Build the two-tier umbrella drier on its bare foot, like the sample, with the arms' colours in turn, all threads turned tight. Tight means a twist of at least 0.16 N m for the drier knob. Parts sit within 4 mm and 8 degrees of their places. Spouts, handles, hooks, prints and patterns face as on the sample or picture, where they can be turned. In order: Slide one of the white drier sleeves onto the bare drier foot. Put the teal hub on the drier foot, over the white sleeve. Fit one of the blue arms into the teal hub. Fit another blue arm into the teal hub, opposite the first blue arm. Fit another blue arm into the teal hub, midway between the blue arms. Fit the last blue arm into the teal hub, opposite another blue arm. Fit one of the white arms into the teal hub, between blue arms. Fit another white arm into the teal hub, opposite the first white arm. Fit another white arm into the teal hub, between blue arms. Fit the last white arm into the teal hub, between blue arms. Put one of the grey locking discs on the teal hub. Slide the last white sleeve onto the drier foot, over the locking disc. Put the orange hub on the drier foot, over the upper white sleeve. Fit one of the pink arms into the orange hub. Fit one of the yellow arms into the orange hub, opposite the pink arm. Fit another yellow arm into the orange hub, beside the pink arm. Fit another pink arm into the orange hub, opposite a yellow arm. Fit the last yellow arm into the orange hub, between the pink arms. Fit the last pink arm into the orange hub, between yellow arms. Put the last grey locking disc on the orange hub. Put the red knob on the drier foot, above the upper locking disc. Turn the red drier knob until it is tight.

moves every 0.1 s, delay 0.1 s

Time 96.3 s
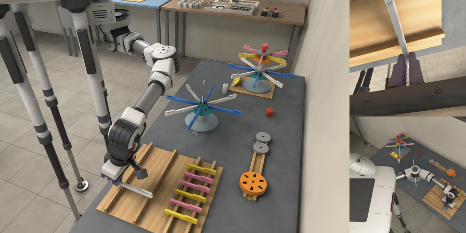C538 R454666380477597510455499410007e492602459

R542482540501511501500
R542484542501511500500
R541486543501510500500
R540486544501510500500e528495541
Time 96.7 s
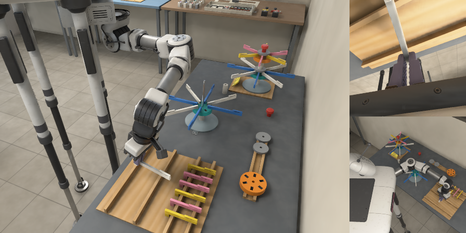C538 R471659396478597514443499418007e505597473

R540486545501510501500e526495544
R539487546501510501500
R539487546501511500500
R538487546501511500500
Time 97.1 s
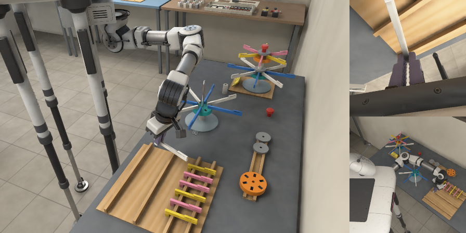C538 R487653414480596517432499427007e516594490

R538488546501510500500
R537489547501510501500
R538490547501510500500
R538492547501510500500
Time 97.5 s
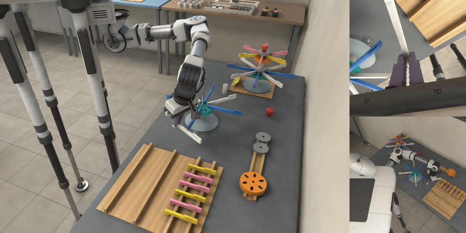C538 R502649433483596521422499438007e522591508

R539494546500510500500
R540496546501510501500e501489542
R541500545501510500500e498485539
R540505542501510500500e498492534
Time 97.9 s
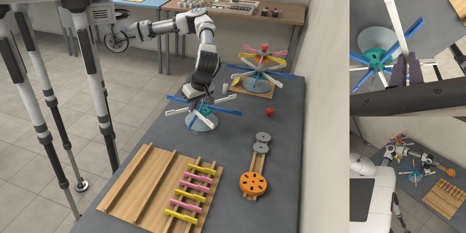C538 R518647451486596524414500449007e524588526

R536512536500511500500e499501528
R530517528500510500500e500507521
R518519516501507500500
R508517506501504500500
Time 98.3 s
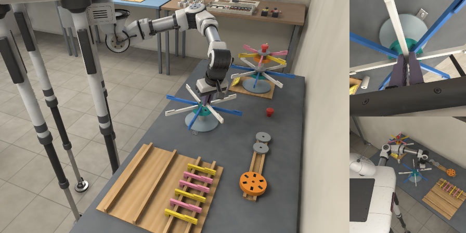C538 R532652465489596526408500461007e524587538

R502510500
hold
hold
R500502500
R500504500
